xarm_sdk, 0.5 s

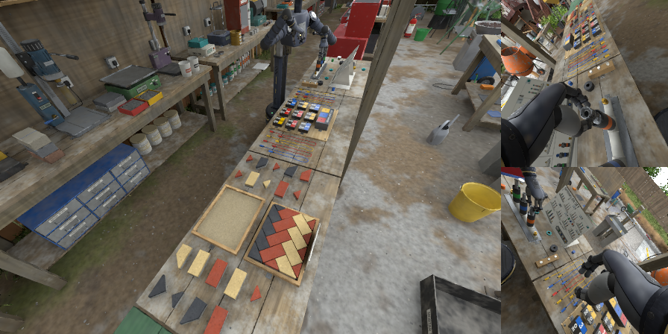R 371 -480 424, 0 1 -100, 71 71 0, 27, tips 15 26 124, 23 68 126, 7 68 125, -10 40 66, -21 39 59. L 361 -8 198, 0 -3 -100, -53 85 -3, 20, tips 14 -30 124, 24 -66 125, 6 -65 125, -10 -43 56, -22 -42 50. Base. Camera 1362 -2132 959, -49 49 -72, 75 66 -5
right.set_servo_cartesian([371.4, -480.1, 423.6, 179.8, -0.4, 135.0])
right.set_gripper_position(240)
right.move_thumb(15.4, 25.8, 124.4)
right.move_index(23.4, 67.7, 125.5)
right.move_middle(6.7, 68.1, 125.2)
right.move_ring(-10.1, 39.9, 65.6)
right.move_little(-21.4, 39.0, 59.4)
left.set_servo_cartesian([361.3, -8.3, 197.5, -178.5, -0.9, -147.9])
left.set_gripper_position(180)
left.move_thumb(14.4, -30.1, 124.2)
left.move_index(24.4, -65.9, 125.1)
left.move_middle(6.2, -64.9, 125.1)
left.move_ring(-10.0, -43.4, 55.5)
left.move_little(-21.9, -41.9, 50.5)
base.move(0.0, 0.0, 0.0)

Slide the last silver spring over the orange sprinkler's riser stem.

right.set_servo_cartesian([371.4, -480.3, 423.5, 179.8, -0.4, 135.0])
right.set_gripper_position(243)
right.move_thumb(15.3, 25.9, 124.4)
right.move_ring(-10.1, 39.9, 65.2)
right.move_little(-21.1, 39.0, 59.4)
left.set_servo_cartesian([361.4, -8.5, 165.9, -178.4, -0.9, -147.8])
left.set_gripper_position(51)
left.move_thumb(15.9, -42.2, 120.5)
left.move_index(23.4, -59.9, 124.1)
left.move_middle(6.0, -59.3, 123.3)
left.move_ring(-10.1, -43.7, 55.4)
left.move_little(-21.5, -41.9, 50.4)
